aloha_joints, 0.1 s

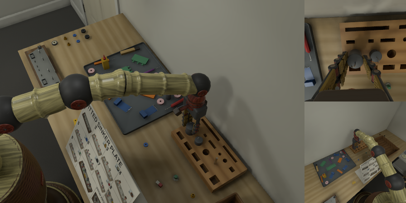R joints -2 62 8 39 0 71 -15, 864 28 83, 0 0 -100, 30 -96 0, 41. Torso joints 185. Base. Camera 566 -592 1196, 12 57 -81, 98 -22 -1
[-0.031, 1.079, 0.134, 0.683, 0.002, 1.239, -0.270, 0.31, 0.185, 0.000, 0.000, 0.000]

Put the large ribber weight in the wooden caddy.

[-0.031, 1.079, 0.138, 0.686, 0.002, 1.231, -0.270, 0.23, 0.185, 0.000, 0.000, 0.000]
